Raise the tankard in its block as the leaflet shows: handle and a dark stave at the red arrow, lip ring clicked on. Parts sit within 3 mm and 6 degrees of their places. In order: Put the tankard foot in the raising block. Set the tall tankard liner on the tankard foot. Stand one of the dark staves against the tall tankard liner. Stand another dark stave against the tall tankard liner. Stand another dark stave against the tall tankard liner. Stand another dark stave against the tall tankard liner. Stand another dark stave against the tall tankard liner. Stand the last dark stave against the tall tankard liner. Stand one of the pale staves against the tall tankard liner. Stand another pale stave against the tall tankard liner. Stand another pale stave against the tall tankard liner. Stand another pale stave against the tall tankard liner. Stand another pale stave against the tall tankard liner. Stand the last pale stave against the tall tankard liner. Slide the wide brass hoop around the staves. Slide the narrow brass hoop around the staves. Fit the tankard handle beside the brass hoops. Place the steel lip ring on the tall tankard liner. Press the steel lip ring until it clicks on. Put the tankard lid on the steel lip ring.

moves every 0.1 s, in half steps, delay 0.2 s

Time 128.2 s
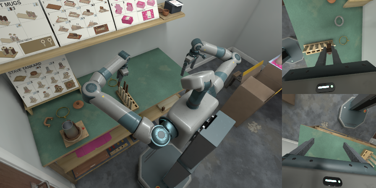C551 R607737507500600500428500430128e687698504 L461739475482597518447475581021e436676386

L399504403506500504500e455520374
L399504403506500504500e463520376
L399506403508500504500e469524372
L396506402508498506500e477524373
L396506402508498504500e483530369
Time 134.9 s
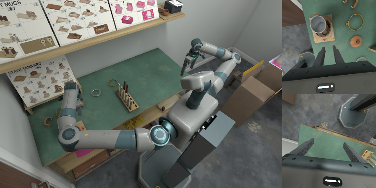C551 R607737507500600500428500430128e687698504 L403762417494600496444500583033e423691336

L621500620500502500500e509494620
L619500620e515494625
L619500620500502500500e523490629
L619498620e531494634
L619500620500502502500e540498636
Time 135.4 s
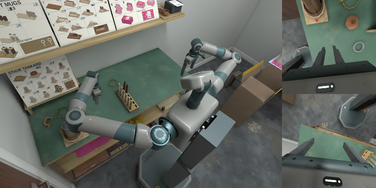C551 R607737507500600500428500430128e687697504 L428762443493600496444500583033e426690361

L619498620e550500641
L619500620e558500637
L619500618e568500636
L617500618500502500500
L617502618500502502500
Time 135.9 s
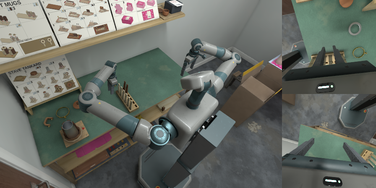C551 R607737507500600500428500430128e687698504 L454763470492600495445500583033e436689391

L612508614
L604516604e594518613
L574528574e573518580
L544534542e545524548
L517526513e519518521
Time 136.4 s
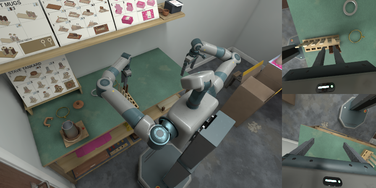C551 R608737508500600500428500430128e687698504 L477765494492599494446500584033e456692416

L504514502
hold
hold
hold
L500498496
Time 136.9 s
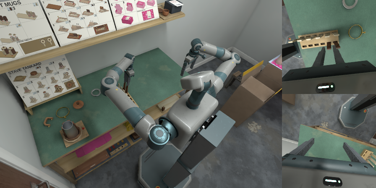C551 R607737507500600500428500430128e687698504 L480769496492600495446500584033e458694419

hold
L498504496
L498516496
L498528494
L498538494
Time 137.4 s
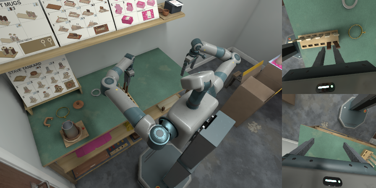C551 R607737507500600500428500430128e687698504 L479770496491600495446500584033e457694418

L496540494
L496538494
L498528494
hold
hold
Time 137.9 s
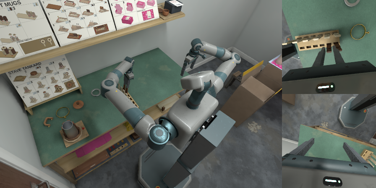C551 R607737507500600500428500430128e687698504 L479779495492600495446500584033e457699418

hold
L500498498500500500467
hold
hold
hold
hold
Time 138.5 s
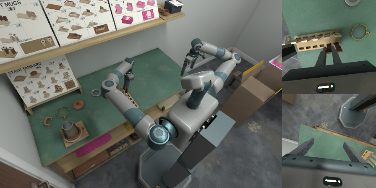C551 R607737507500600500428500430128e687698504 L479779495491599495446500584021e457700418

L500498496
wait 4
L498498496
hold
hold
hold
L500482496
